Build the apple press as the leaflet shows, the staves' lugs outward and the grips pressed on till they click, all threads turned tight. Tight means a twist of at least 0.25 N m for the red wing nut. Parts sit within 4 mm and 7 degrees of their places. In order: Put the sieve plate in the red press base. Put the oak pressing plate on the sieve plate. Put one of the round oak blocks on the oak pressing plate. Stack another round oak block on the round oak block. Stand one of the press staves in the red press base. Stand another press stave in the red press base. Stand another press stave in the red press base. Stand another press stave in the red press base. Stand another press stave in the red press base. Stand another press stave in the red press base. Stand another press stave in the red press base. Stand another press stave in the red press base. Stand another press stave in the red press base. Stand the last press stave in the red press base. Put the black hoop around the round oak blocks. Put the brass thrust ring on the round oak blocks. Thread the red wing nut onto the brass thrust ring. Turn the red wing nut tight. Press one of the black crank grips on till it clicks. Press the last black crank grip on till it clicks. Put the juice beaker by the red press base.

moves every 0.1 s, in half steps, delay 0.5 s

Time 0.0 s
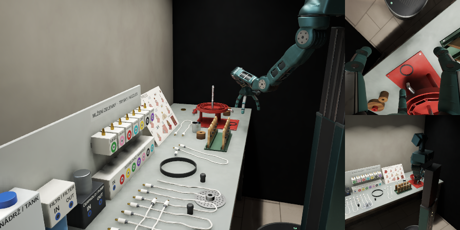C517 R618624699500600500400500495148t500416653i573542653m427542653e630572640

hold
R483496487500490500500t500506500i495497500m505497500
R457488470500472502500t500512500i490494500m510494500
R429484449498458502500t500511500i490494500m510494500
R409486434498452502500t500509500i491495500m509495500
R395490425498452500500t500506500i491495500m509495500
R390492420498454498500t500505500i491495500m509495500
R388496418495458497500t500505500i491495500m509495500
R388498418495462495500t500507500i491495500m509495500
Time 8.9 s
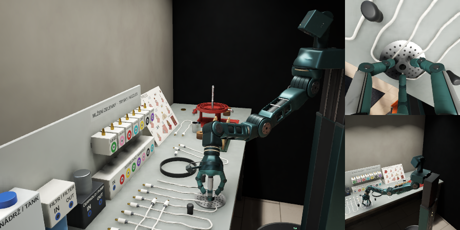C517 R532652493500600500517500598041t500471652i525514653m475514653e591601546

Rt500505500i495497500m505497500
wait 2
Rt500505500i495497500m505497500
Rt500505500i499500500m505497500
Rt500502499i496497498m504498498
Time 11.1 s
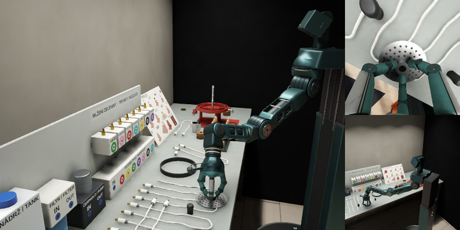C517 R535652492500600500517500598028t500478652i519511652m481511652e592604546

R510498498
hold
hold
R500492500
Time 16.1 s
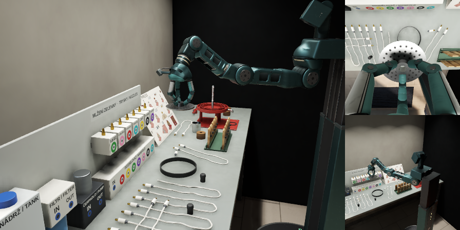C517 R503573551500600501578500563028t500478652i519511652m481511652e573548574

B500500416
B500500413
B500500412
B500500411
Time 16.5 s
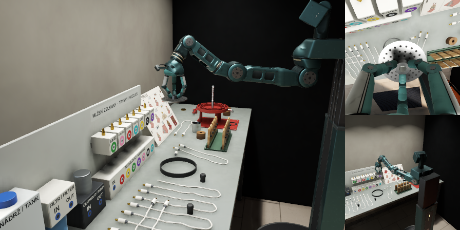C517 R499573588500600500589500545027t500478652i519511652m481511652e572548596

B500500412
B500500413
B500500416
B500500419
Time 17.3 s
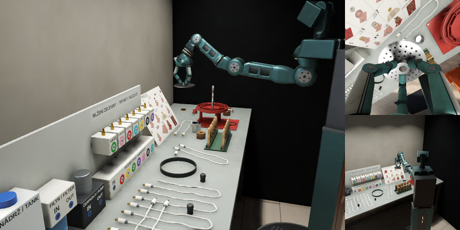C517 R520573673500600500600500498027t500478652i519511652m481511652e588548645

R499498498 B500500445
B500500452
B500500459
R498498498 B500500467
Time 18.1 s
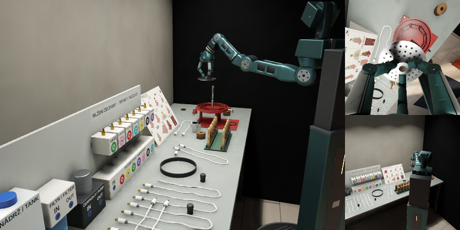C517 R559573722500600500593500463027t500478652i519511652m481511652e613548672

hold
hold
hold
R508510503502500500500
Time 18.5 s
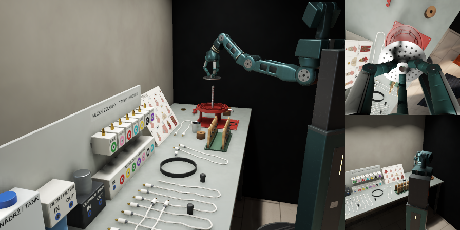C517 R566573727500600500591500458027t500478652i519511652m481511652e617548675

R514522503i481487489m519490490
R512538503
R506542502
R502540500
R500528500
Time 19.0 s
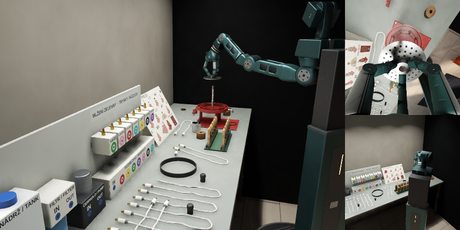C517 R566573727500600501591500458027t500478652i519511652m481511652e617550675

R500518498
R502514498
R502514500
R500516500
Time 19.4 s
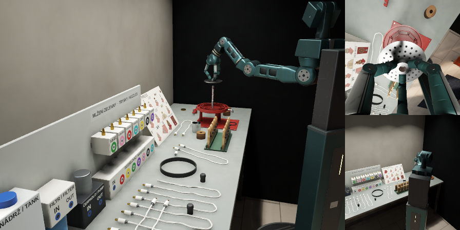C517 R568581728500600501591500458027t500478652i519511652m481511652e618559676

R500518500
R500520500
R500526500
R500536498i481487489m519490490
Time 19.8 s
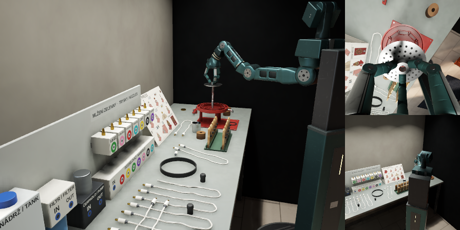C517 R568585728500600501591500458027t500478652i519511652m481511652e618563675

R500552498i481487489
R500566500i481487489
R502570500i481487489
R502564500i481487489
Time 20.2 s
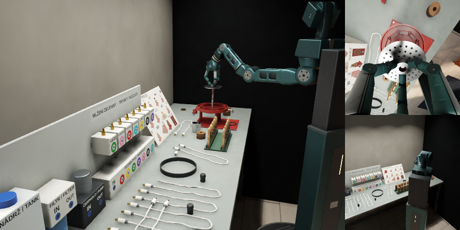C517 R567589728500600501591500458027t500478652i519511652m481511652e618567675

R500552500i481487489
R500538500i481487489
R500526498i481487489
R500518498i481487489
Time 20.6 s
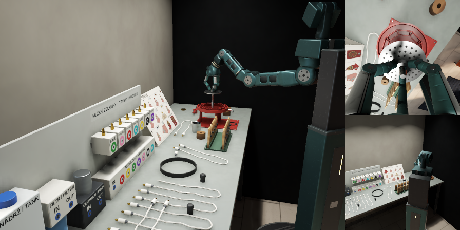C517 R567601728501600501591500458027t500478652i519511652m481511652e619576674

R500512500i481487489
R500510500t500512495i485490492m514492493
Rt500504499i495497498m505497498
Rt500499500i501500500m499500500
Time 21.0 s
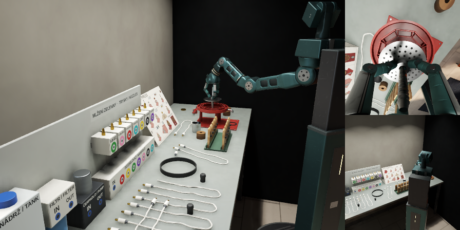C517 R567611728500600501591500458027t500478652i519511652m481511652e620582672

Rt500499500
Rt500498500i501501500m499501500
Rt500498500i502501500m498501500
Rt500494500i505503500m495503500
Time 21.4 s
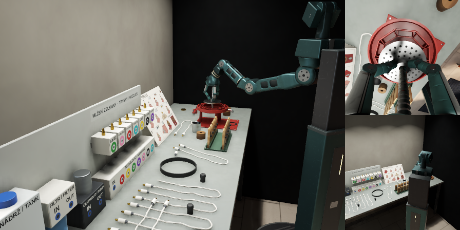C517 R567614728501600501591500458028t500478652i519511652m481511652e620583672

Ri505503500m495503500
Rt500496500
hold
hold
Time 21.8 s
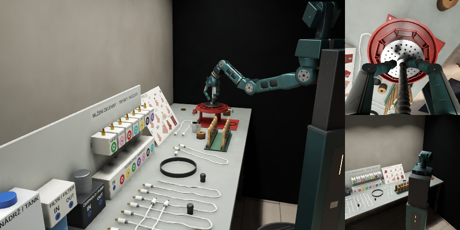C517 R567614728500600501591500458031t500476652i521512652m480512652e620583672

hold
R502490500
R502478500
R500464500
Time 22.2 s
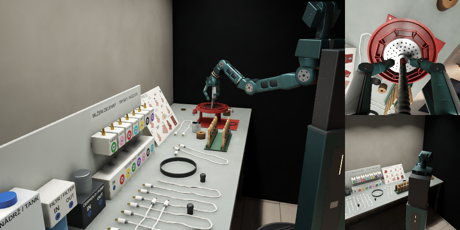C517 R567614728500600501591500458043t500470652i526515653m474515652e620583672

R500452500
R500432500
R500416500
R500406500
R504410500500504500500t500497500i502501500m497502500
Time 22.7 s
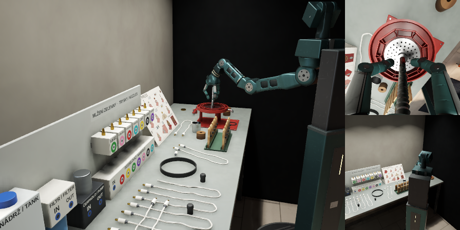C517 R568610728500600501591500458043t500470652i526515653m474515652e620581673

R525438510500518502500t500495500i504503500m495503500
R551478518500532504500t500495500
R573528520500530504500
R583562515500518502500
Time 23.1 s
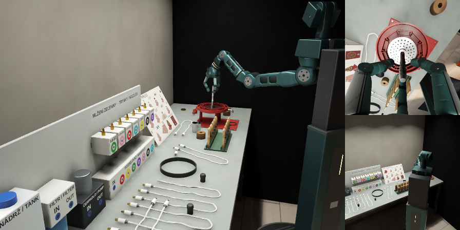C517 R567594728500600501591500458043t500470652i526515653m474515652e618570675

R586590505498502500500
R580600499498490498500
R571598494498482496500
R559582493498480496500
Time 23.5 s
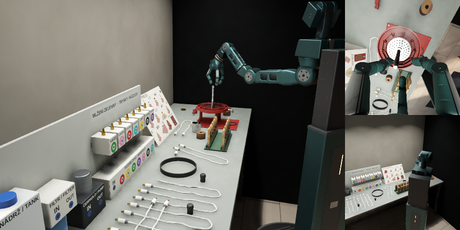C517 R578590731498600502582503443054t500465652i530517653m470518652e622571677

R535550495
hold
hold
hold
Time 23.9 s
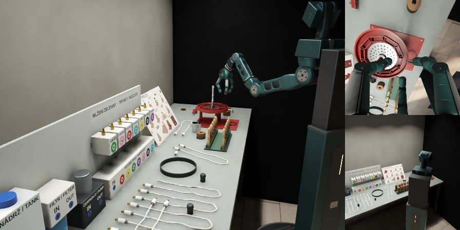C517 R593607731499600501585501447054t500465652i530517653m469518652e633592676

hold
hold
B507500497
B519500494
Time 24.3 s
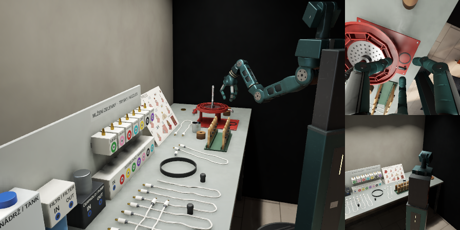C517 R597614730500600500588500452054t500465652i530517653m469518652e636597675

B533500490
B545499486
B556499482
B563499481
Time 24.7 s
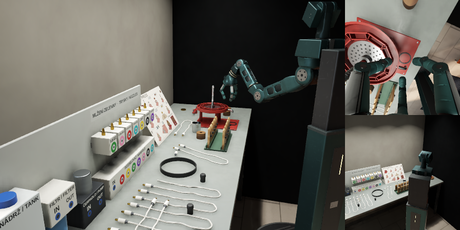C517 R597613730500600500587500452054t500465652i530517653m469518652e636597676

B566499482
B566499480
B563499481
B557499483
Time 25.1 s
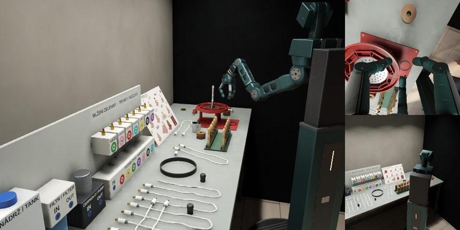C517 R597614750500600500585500448054t500465652i530517653m469518652e634597693

B548499486
B536499489
B523500494
hold
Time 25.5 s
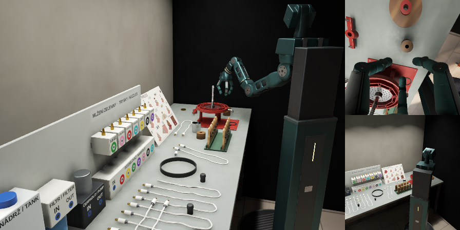C517 R598614780500600500583500444054t500465652i530517653m469518652e632597721

hold
hold
hold
hold
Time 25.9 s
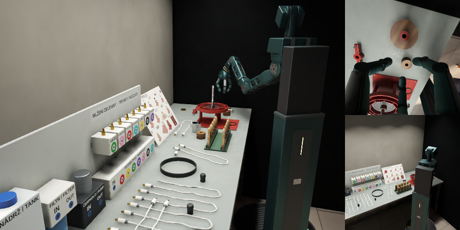C517 R600614798500600500581500441054t500465652i530517653m469518652e632597738

R500508506
R505528516
R511554530
R514576541500502500500
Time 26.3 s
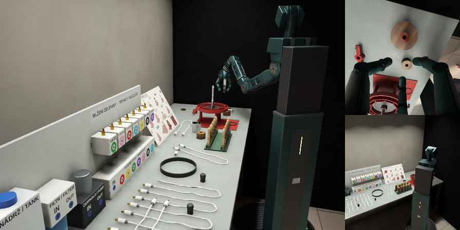C517 R600613797500600500581500441054t500465652i530517653m469518652e631597738

R516588547500504500500
R514592547
R514584539502504500500
R509558524
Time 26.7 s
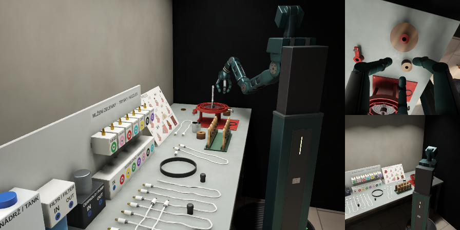C517 R601619800500600500581500441054t500465652i530517653m469518652e633598738

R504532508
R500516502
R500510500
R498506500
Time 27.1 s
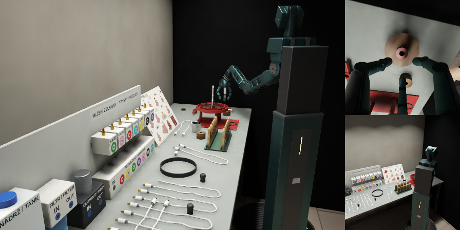C517 R604637810500600499579499439054t500465652i530517653m469518652e635598738

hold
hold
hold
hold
